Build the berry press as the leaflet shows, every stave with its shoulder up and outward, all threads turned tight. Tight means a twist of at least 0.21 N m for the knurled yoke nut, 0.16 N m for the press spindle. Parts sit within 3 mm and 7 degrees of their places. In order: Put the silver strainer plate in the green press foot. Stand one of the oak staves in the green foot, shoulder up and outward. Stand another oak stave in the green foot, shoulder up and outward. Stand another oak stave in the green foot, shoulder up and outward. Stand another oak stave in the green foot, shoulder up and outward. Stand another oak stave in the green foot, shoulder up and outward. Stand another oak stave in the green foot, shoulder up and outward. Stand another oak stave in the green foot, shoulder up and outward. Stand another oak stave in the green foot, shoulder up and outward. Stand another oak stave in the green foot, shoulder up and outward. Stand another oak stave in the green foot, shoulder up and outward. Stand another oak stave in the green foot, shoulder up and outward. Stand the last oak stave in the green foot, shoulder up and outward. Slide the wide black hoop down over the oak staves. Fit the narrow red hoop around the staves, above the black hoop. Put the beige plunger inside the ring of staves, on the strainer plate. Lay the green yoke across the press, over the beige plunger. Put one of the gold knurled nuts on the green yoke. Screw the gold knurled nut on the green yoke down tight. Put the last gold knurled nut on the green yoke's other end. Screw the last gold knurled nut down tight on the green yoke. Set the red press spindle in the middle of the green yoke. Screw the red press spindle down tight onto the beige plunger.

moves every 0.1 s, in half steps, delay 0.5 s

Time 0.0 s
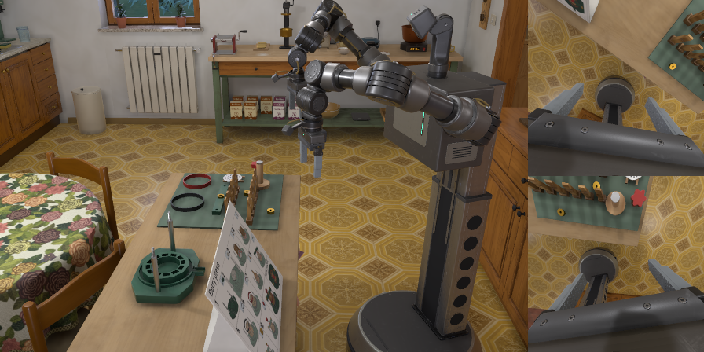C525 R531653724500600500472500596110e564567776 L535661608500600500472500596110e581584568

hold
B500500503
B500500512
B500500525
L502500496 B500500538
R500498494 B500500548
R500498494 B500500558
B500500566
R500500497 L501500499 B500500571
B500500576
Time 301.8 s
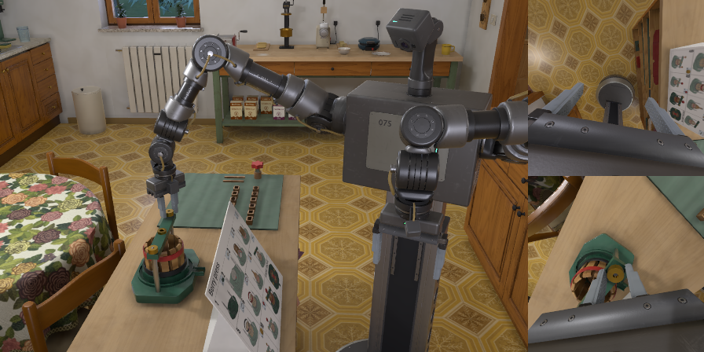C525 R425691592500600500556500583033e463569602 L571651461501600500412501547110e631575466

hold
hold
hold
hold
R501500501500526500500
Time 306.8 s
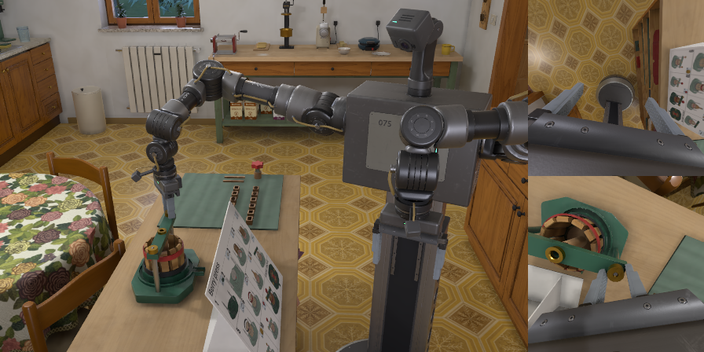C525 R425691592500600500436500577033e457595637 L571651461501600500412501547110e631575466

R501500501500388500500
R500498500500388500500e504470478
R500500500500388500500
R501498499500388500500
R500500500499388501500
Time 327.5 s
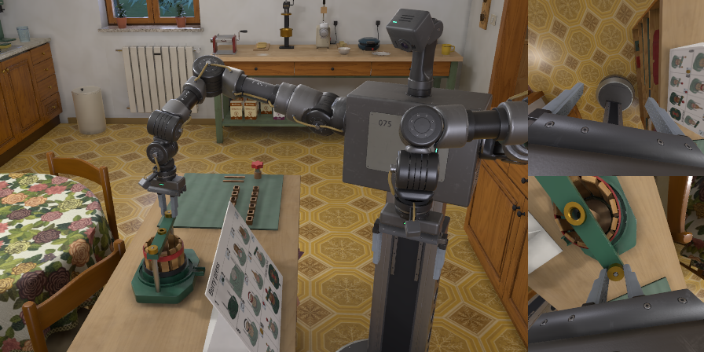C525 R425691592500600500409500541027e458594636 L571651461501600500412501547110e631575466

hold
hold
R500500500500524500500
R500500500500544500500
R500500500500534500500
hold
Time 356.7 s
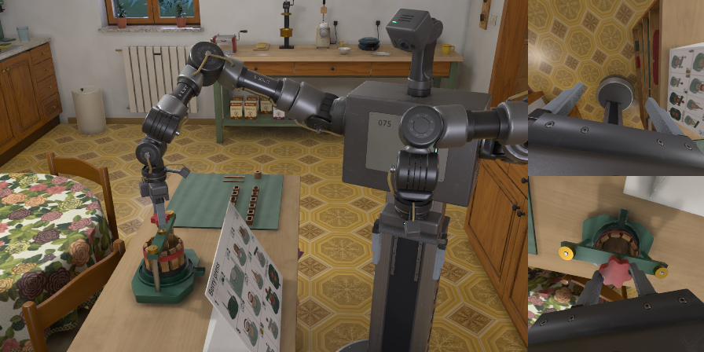C525 R423681567500600500520500402049e458579610 L571651461501600500412501547110e631575466

R503500497500610500500
R503500497499608501500
R501500499499608501500
R501500499499608499500
R500500497499608499500
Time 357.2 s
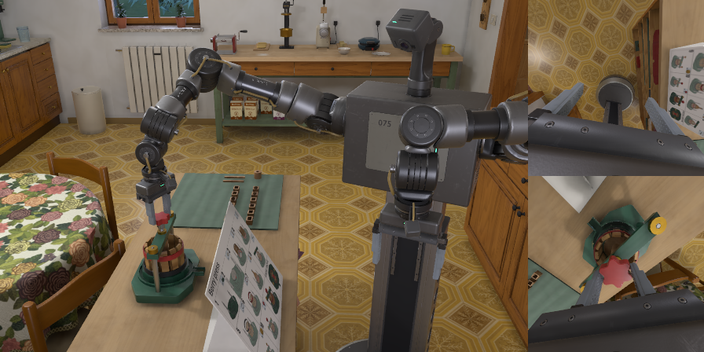C525 R423681568500600500435500424049e456584613 L571651461501600500412501547110e631575466

R500500497500608500500e494522508
R500500497500610500500e497512505
R500500497499608501500
R500500497499608501500
R499500499500602500500
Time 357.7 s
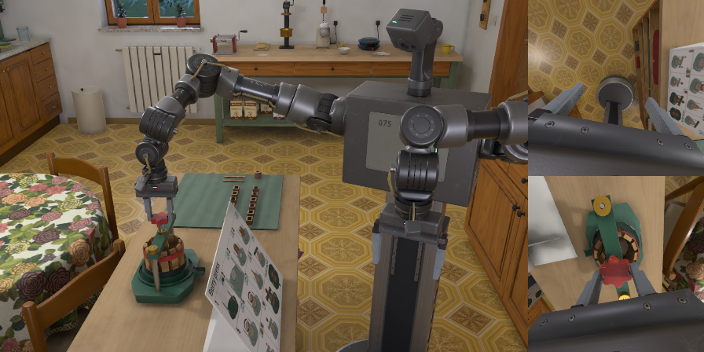C525 R424681568500600500403500523049e455589615 L571651461501600500412501547110e631575466

R499500499500564500500
hold
hold
R499500499499500501500
hold
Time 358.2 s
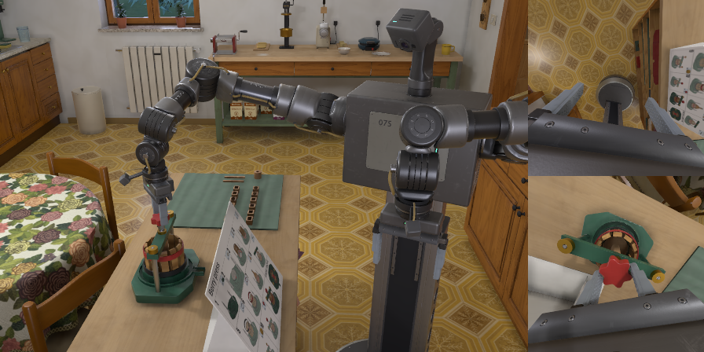C525 R424681567500600500458500591049e454592617 L571651461501600500412501547110e631575466

hold
R499500499500500500514
hold
hold
hold
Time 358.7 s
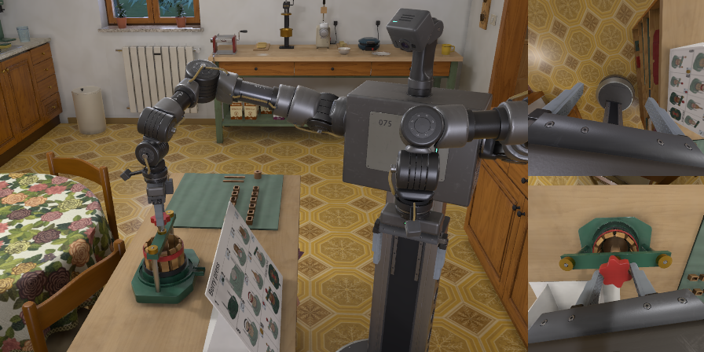C525 R424682567500600500486500599049e454592617 L571651461501600500412501547110e631575466

R501500501500492500500
R501498501500454500500
R501498501500414500500
R501498499500396500500
R500500500500392500500
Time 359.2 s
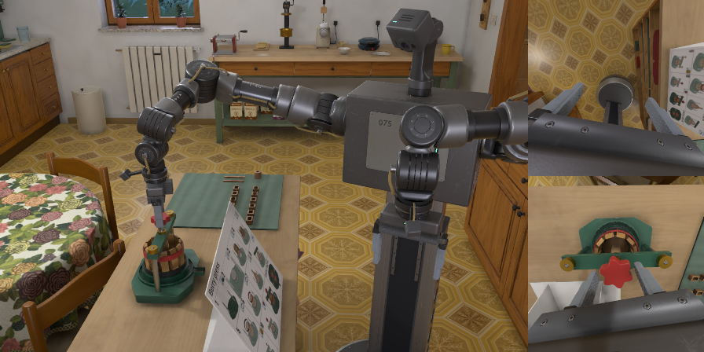C525 R424682567500600500486500599063e454592616 L571651461501600500412501547110e631575466

R500500500500390500500
R500500500500390500500
R500500500500390500500
R500500500500392500500
R503498500500390500500
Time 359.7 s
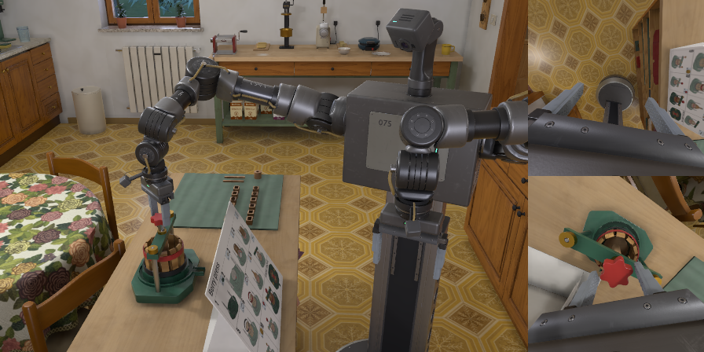C525 R424681567500600500424500565063e455589615 L571651461501600500412501547110e631575466

R501498499500392500500
R500500500500392500500
R501500501500390500500
R500498500499390501500
R500498500499392501500
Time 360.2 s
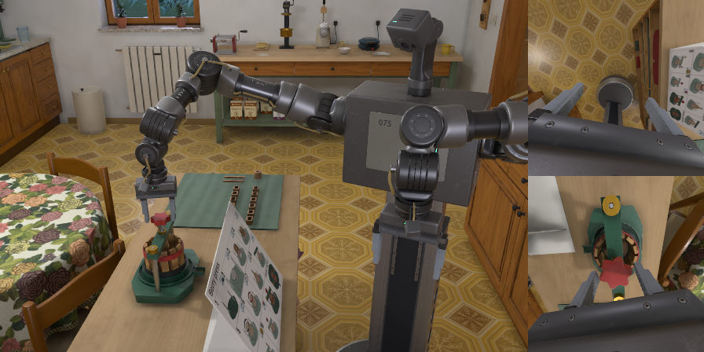C525 R424682567500600500405500470063e456584613 L571651461501600500412501547110e631575466

R500500500500392500500
R500500500500390500500
R500500500500392500500
R500498500500390500500
R500498500500390500500
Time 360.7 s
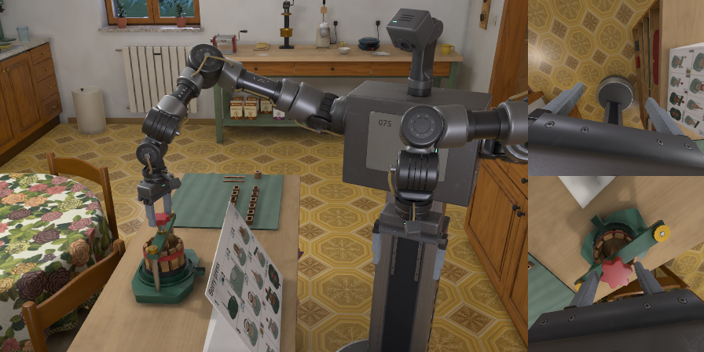C525 R424681567500600500474500403063e458579610 L571651461501600500412501547110e631575466

R501498501500392500500
R503500500500390500500
R500500500500392500500
R500500500500392500500
R500500500500392500500
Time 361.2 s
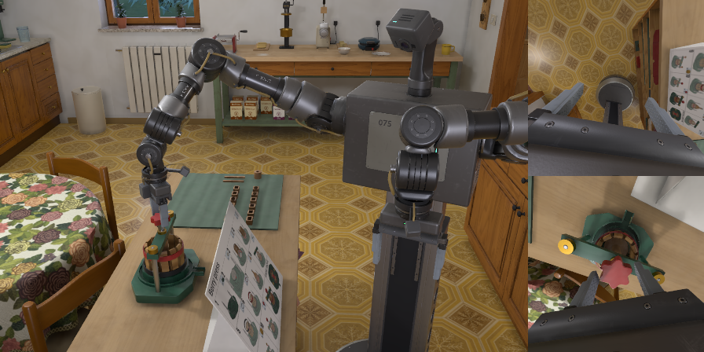C525 R423681567500600500568500426063e461573604 L571651461501600500412501547110e631575466

R500498500500392500500e503494495
R501498501500398500500
R501500501499436499500
R501500501500478500500
R500500500
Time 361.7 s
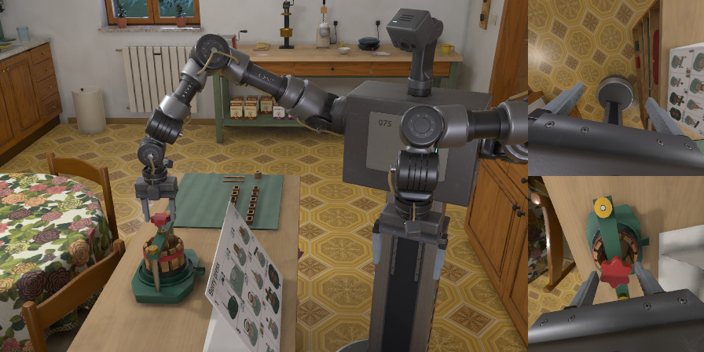C525 R424682567500600500598500518063e464569597 L571651461501600500412501547110e631575466

R500500500500500500483
hold
hold
hold
hold
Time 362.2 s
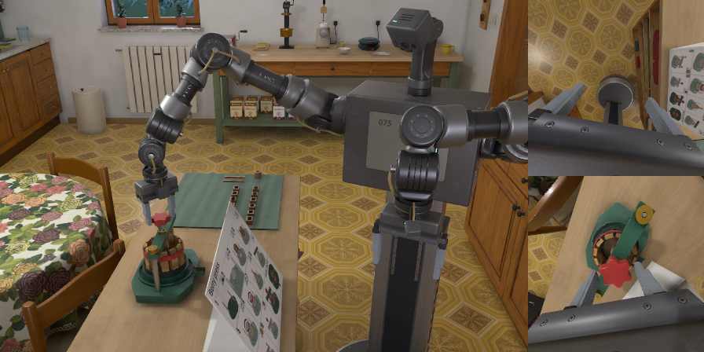C525 R424681567500600500578500562063e464568596 L571651461501600500412501547110e631575466

hold
R500500500500508500500
R500500500500544500500
R500500500500584500500
R500500500500606500500
R500500500500608500500
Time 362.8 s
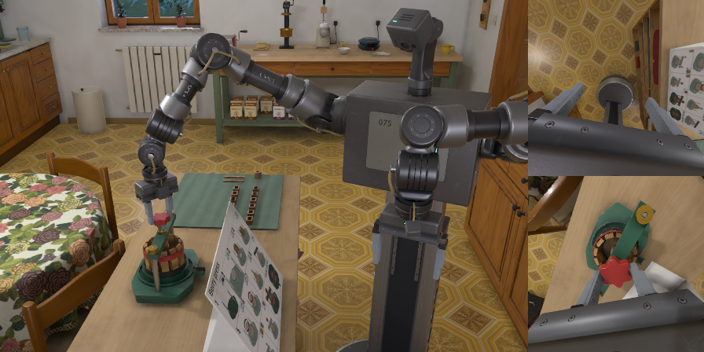C525 R424682567500600500578500562049e464568596 L571651461501600500412501547110e631575466

R500500500500608500500
R500500500500608500500
R500500500500608500500
R501500499500608500500
R501500499499610501500
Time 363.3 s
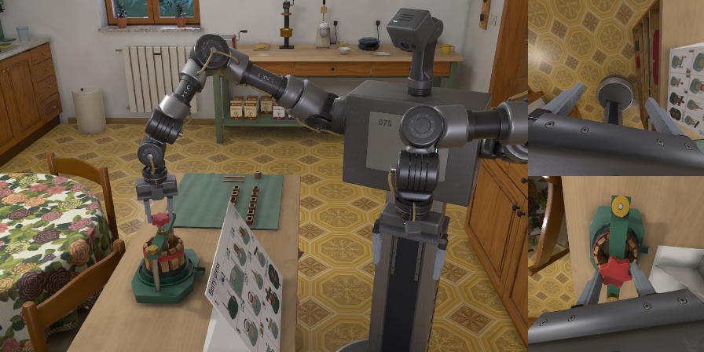C525 R424682567500600500600500505049e462571601 L571651461501600500412501547110e631575466

R501500499499610501500
R503500500500608500500
R503500500500608500500
R501500499500608500500
R501500499499608499500
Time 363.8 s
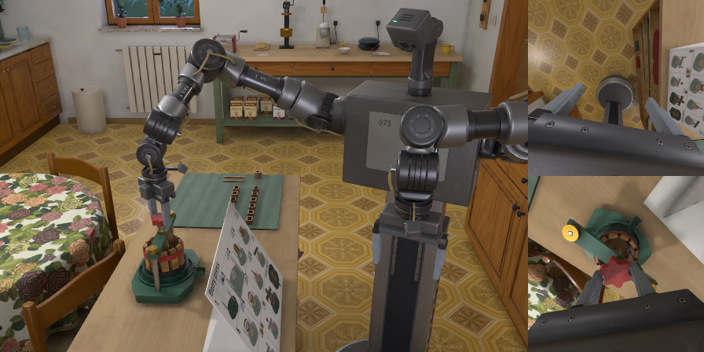C525 R423682567500600500558500419049e459577608 L571651461501600500412501547110e631575466

R501500499499610499500
R501500499500608500500
R501500499500608500500
R501500499500608500500
R501500499500610500500
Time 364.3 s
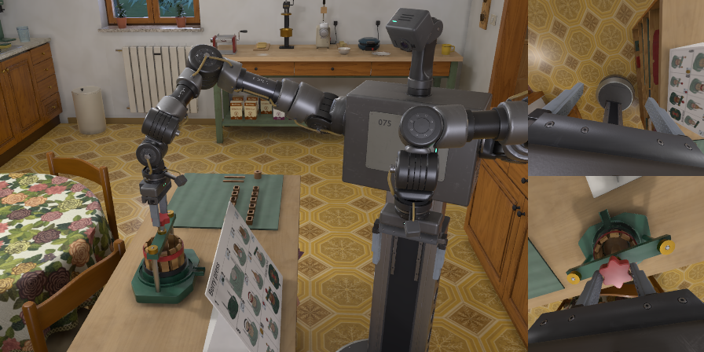C525 R423682567500600500463500407049e457582612 L571651461501600500412501547110e631575466

R501500499500608500500
R501500499500608500500
R501500499500608500500
R501500499500610500500
R501500499500608500500
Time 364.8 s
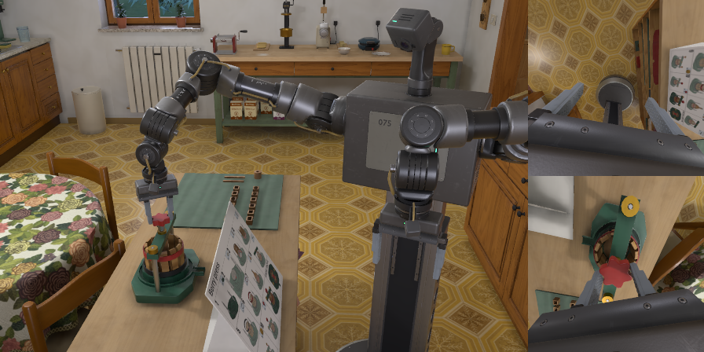C525 R424682567500600500404500471049e455586614 L571651461501600500412501547110e631575466

R501500499499608501500
R500500500499602501500
R500500500500564500500
R500500500500524500500
hold
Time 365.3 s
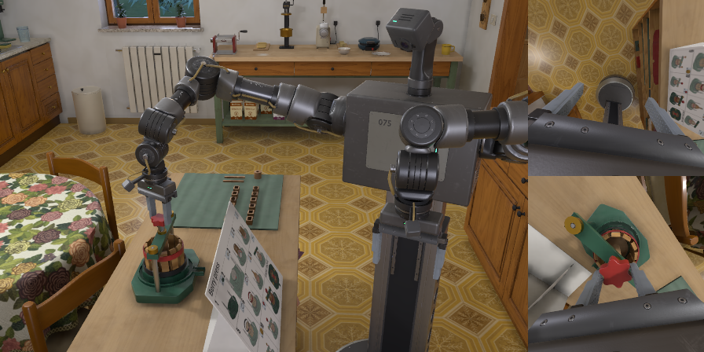C525 R424682567500600500431500573049e454591616 L571651461501600500412501547110e631575466

hold
R500500500500500500514
hold
hold
hold
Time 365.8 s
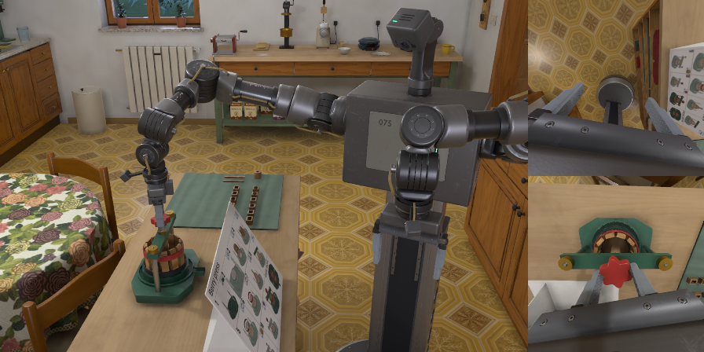C525 R424682567500600500483500598049e454592617 L571651461501600500412501547110e631575466

R501500499500492500500
R501500499500456500500
R500498500500416500500
R500498500500396500500
R501500499500390500500
R501500501500390500500
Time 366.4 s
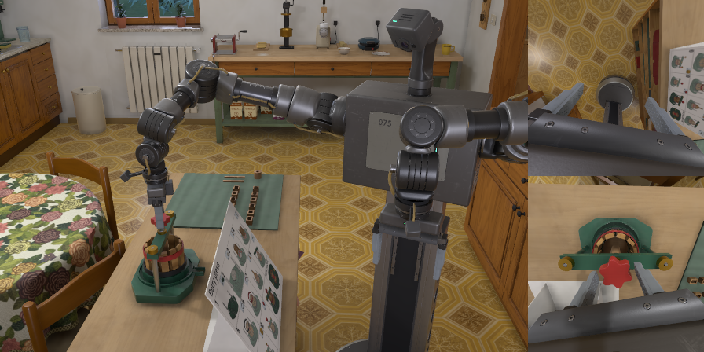C525 R424682567500600500482500598063e454592617 L571651461501600500412501547110e631575466

R501500501500390500500
R500500500500390500500
R500498500500392500500
R500498500500392500500
R501498499500392500500
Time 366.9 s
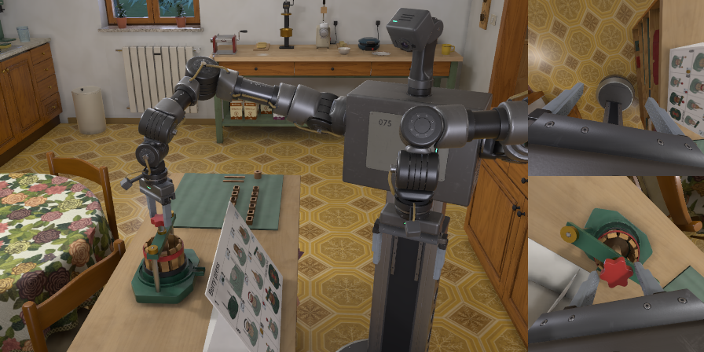C525 R424682567500600500423500563063e455589615 L571651461501600500412501547110e631575466

R500500500500390500500
R501500501500392500500
R500500500499392501500
R500498500499390501500
R500498500500390500500
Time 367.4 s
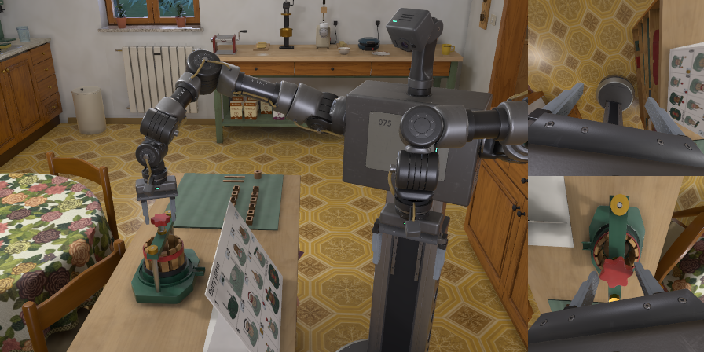C525 R424682567500600500409500459063e456583612 L571651461501600500412501547110e631575466

R501500501500392500500
R500500500500392500500
R500498500500392500500
R500498500499392501500
R503500500499390501500
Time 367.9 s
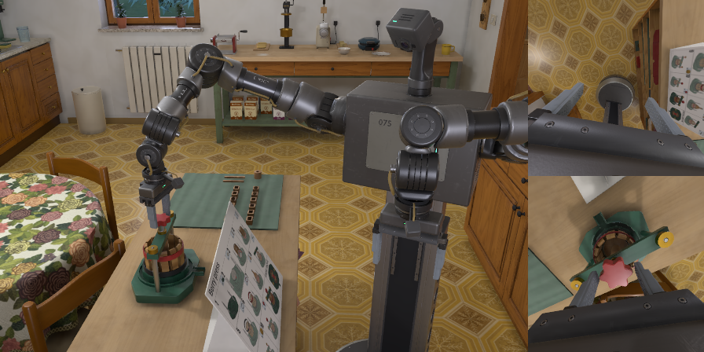C525 R424682567500600500477500403063e458579609 L571651461501600500412501547110e631575466

R503500500500392500500
R500498500500392500500
R499498499500392500500
R500500500500392500500e508492485
R501500501500392500500e505496493
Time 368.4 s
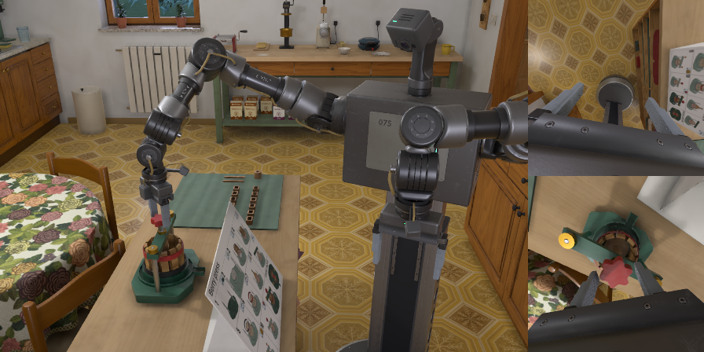C525 R424682567500600500577500436063e461572602 L571651461501600500412501547110e631575466

R501500501500398500500e500500500
R500500500500436500500
R500500500500476500500
R500500500500496500500
R501500499500500500483
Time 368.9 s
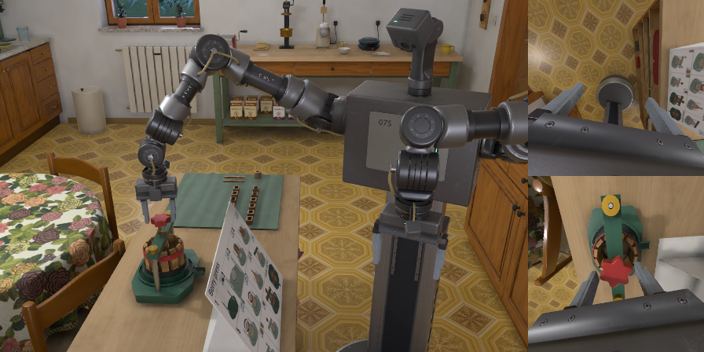C525 R424682567500600500598500520063e463569597 L571651461501600500412501547110e631575466

hold
R500498500
hold
R500498500500508500500
R500498500500544500500
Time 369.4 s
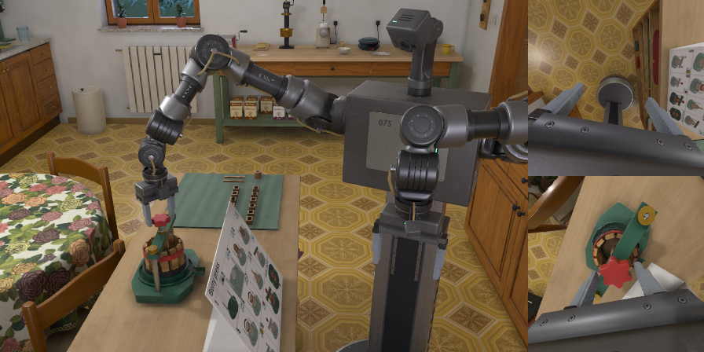C525 R424682567500600500577500564063e463569597 L571651461501600500412501547110e631575466

R500500500500584500500
R500500500500606500500
R500500500500608500500
R500500500499608501500
R501500501499610501500
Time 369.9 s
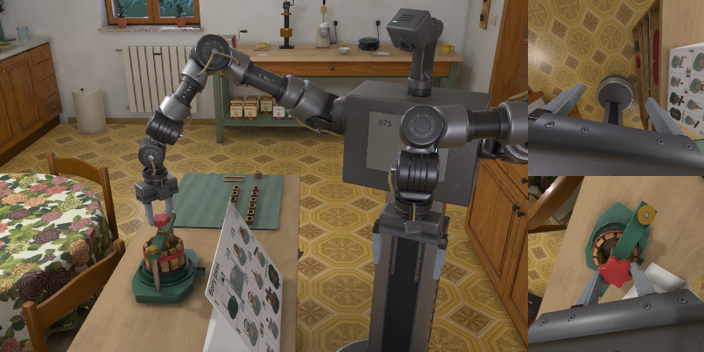C525 R424682567500600500580500560049e463570598 L571651461501600500412501547110e631575466

R501500501500610500500
R501500501500608500500
R503500500500608500500
R503500500500608500500
R503500500500608500500
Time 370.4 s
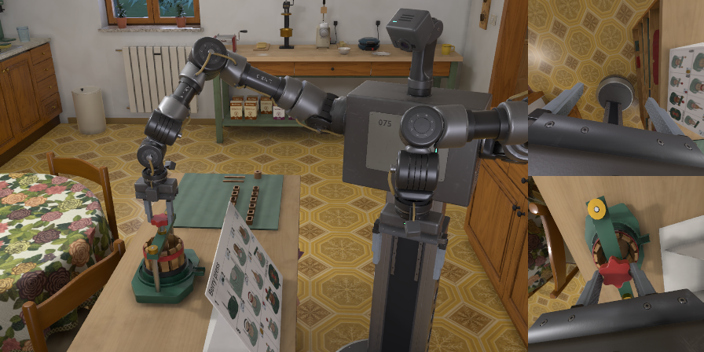C525 R424683567500600500595500468049e460574605 L571651461501600500412501547110e631575466

R503500500500608500500
R501500499500610500500
R501500499500608500500
R501500499499608501500
R501500499499608501500
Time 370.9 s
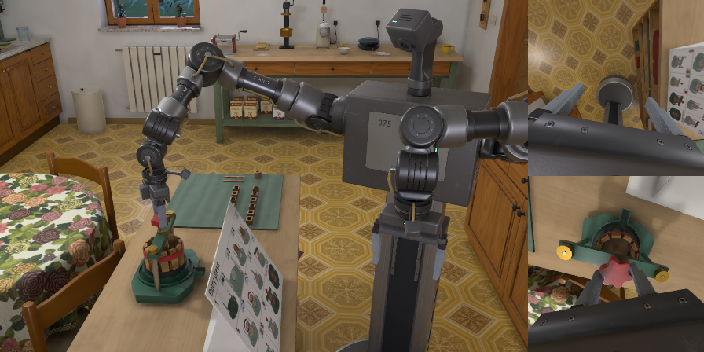C525 R423683567500600500524500403049e458580609 L571651461501600500412501547110e631575466

R501500499499610499500
R501500499499604499500
R501500499500588500500
R501500499500570500500
R501500499500560500500
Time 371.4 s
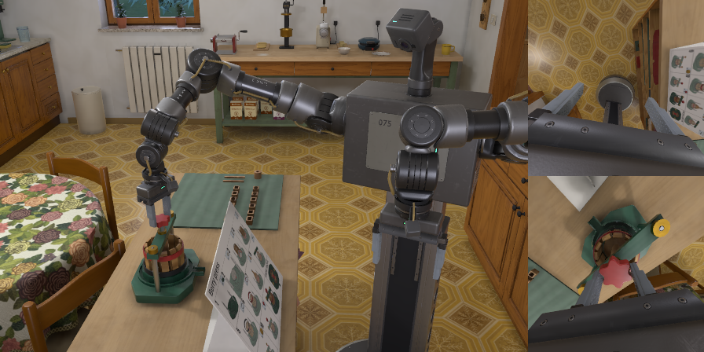C525 R423683567500600500431500428049e456585613 L571651461501600500412501547110e631575466

R501500499500558500500
R501500499500558500500
R501500499500558500500
R501500499500558500500
R501500499500558500500
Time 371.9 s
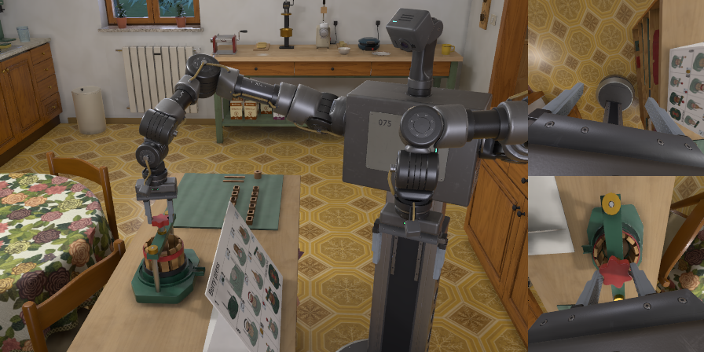C525 R424683567500600500400500501049e455588615 L571651461501600500412501547110e631575466

R500500497500558500500
R500500497500558500500
R500500497500560500500
R500500500500556500500
R500500500500536500500e501498501
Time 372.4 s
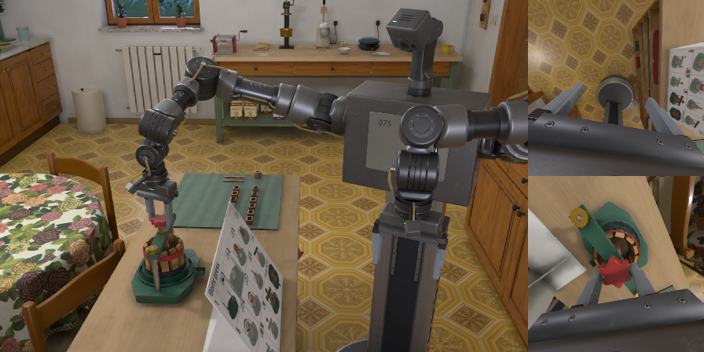C525 R424683567500600500415500552049e454591616 L571651461501600500412501547110e631575466

hold
hold
hold
R501498499500504500515
hold
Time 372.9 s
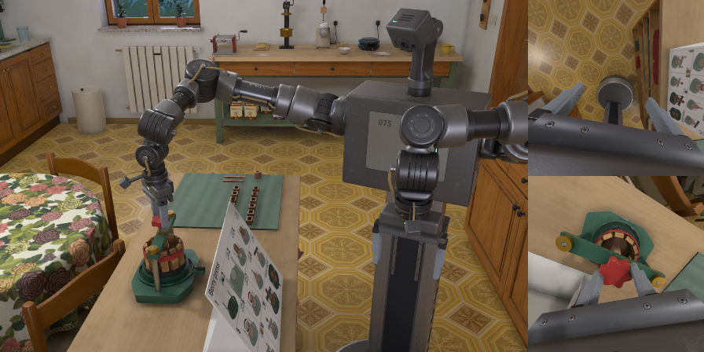C525 R424683567500600500450500587051e454592616 L571651461501600500412501547110e631575466

hold
hold
R501494501
R500482500
R500460500
R501436501e512462505
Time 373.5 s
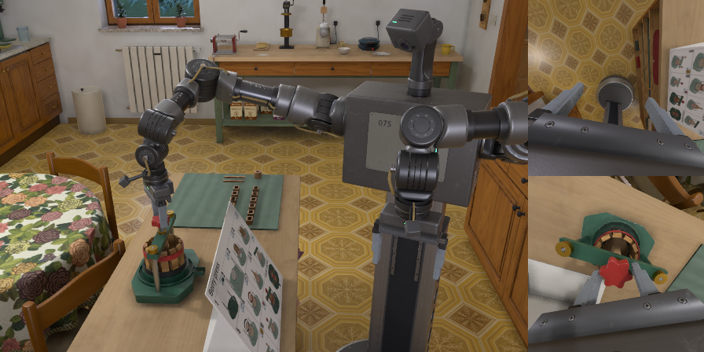C525 R424683567500600500452500588062e454591616 L571651461501600500412501547110e631575466

R510428518e520446520
R521436542e526444544
R535458570e529456573
R541480589e533470588
R545496599e535484597
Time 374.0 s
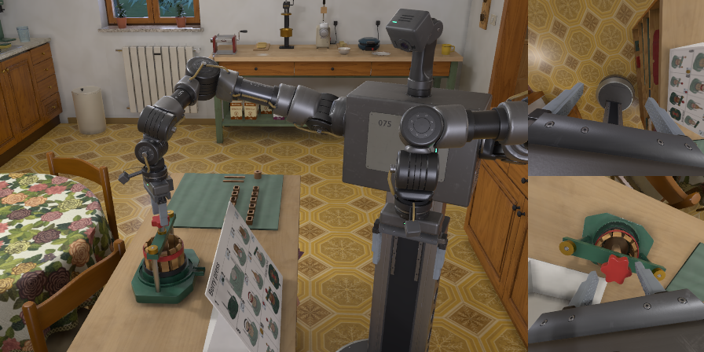C525 R424679567500600500453500588066e455589616 L571651461501600500412501547110e631575466

R548500599e541482595
R548500596e546484588
R547500592e547486581
R542500581
R532500563
